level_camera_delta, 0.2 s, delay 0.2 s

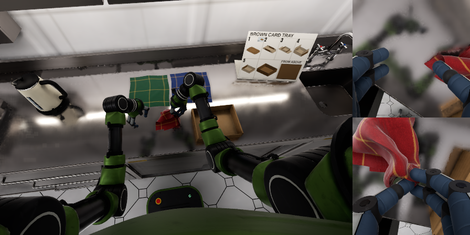R 10 772 453, -3 100 -2, 89 4 46, 0, tips 0 -4 144, 12 7 145, -12 4 147. L -192 753 402, 0 100 0, 67 0 74, 55, tips 0 36 145, 12 -36 147, -12 -36 147. Base. Camera 873, 0 88 48, 100 0 0

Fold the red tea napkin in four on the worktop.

R503499512497504506500t500528482i500480490m500476486 L525509497499521500501t500500500i500500499m500500500 B500500500
